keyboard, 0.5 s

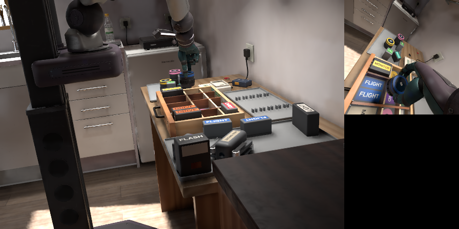R 29 289 1388, 1 100 -1, 13 1 99, 52, tips 15 13 124, 23 79 125, 6 79 125, -10 42 56, -22 42 51. Base. Camera 1195, -3 31 95, 100 10 0

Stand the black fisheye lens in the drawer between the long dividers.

> d41 f23 s105 q26 x15
